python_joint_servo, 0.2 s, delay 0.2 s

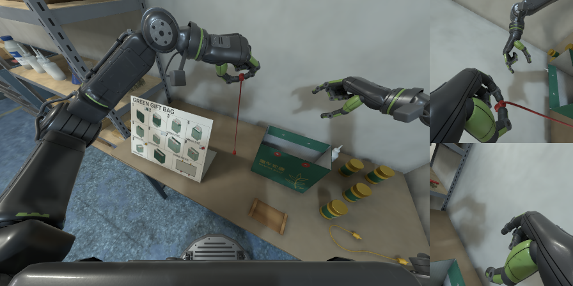R joints 9 66 17 115 88 -53 1, 482 -336 1145, 45 37 -81, 79 27 56, 43, tips 15 9 124, 15 91 126, 6 43 74, -10 40 66, -21 39 59. L joints 83 23 -55 97 92 -56 -30, 488 -80 1221, 39 -44 -81, 13 90 -43, 2, tips 18 -34 106, 19 -58 108, 6 -45 63, -10 -43 56, -22 -42 51. Torso joints 445. Base. Head 0 50. Camera 99 -2 1410, 64 0 -77, 0 -100 0
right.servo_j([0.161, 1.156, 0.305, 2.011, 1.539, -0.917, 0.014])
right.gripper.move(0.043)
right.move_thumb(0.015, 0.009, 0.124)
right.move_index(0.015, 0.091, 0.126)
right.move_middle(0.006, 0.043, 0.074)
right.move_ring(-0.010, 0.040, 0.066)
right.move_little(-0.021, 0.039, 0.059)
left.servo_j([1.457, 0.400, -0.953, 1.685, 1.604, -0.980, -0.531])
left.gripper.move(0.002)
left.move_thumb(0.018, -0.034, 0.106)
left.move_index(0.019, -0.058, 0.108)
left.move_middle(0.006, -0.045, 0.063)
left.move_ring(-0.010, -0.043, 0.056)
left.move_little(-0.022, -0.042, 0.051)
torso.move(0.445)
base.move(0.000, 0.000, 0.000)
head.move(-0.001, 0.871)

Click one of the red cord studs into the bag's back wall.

right.servo_j([0.291, 1.256, 0.224, 1.861, 1.891, -1.178, -0.185])
right.gripper.move(0.018)
right.move_thumb(0.015, 0.026, 0.124)
right.move_index(0.015, 0.071, 0.125)
right.move_ring(-0.010, 0.040, 0.065)
left.servo_j([1.392, 0.460, -0.884, 1.773, 1.729, -1.012, -0.626])
left.gripper.move(0.000)
left.move_thumb(0.018, -0.037, 0.104)
left.move_index(0.020, -0.053, 0.105)
left.move_middle(0.006, -0.045, 0.064)
head.move(0.000, 0.871)
